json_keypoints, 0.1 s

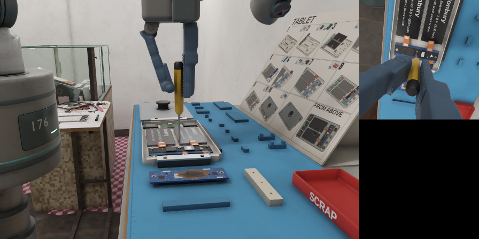R 577 -188 128, 1 -1 -100, 96 27 0, 12. Base. Camera 675 -641 203, -21 94 -26, 98 22 0
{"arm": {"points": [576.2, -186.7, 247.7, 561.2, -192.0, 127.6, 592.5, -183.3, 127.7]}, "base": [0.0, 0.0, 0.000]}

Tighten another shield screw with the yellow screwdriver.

{"arm": {"points": [570.6, -187.3, 247.3, 563.1, -196.0, 127.3, 579.5, -179.4, 127.3]}, "base": [-0.1, 0.0, 0.000]}
